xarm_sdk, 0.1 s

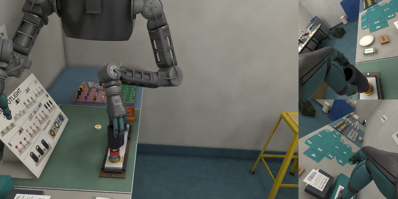R 679 -162 1163, 0 0 -100, 100 0 0, 96, tips 15 -12 123, 21 106 124, 4 106 125, -13 107 122. L 435 134 1005, 1 -1 -100, -88 -47 0, 49, tips 16 -14 124, 24 -78 125, 6 -77 125, -10 -43 56. Base. Camera 1300 267 1626, -88 0 -48, -3 100 5
right.set_servo_cartesian([678.9, -162.0, 1163.1, 180.0, 0.0, 90.0])
right.set_gripper_position(850)
right.move_thumb(14.9, -12.0, 123.1)
right.move_index(21.1, 105.6, 124.2)
right.move_middle(3.9, 106.3, 125.3)
right.move_ring(-12.6, 106.7, 121.6)
left.set_servo_cartesian([435.3, 134.2, 1004.7, -179.9, -0.6, -62.1])
left.set_gripper_position(433)
left.move_thumb(16.5, -13.9, 124.3)
left.move_index(23.5, -78.2, 125.4)
left.move_middle(6.1, -77.4, 125.3)
left.move_ring(-10.0, -43.2, 55.6)
base.move(0.0, 0.0, 0.0)

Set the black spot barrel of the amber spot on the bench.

right.set_servo_cartesian([679.1, -161.9, 1163.2, 180.0, 0.0, 90.0])
left.set_servo_cartesian([431.5, 129.1, 1021.7, -180.2, 0.1, -63.6])
left.set_gripper_position(304)
left.move_thumb(17.1, -32.8, 121.3)
left.move_index(23.1, -69.2, 124.1)
left.move_middle(6.2, -68.8, 123.2)
left.move_ring(-10.0, -43.3, 55.6)
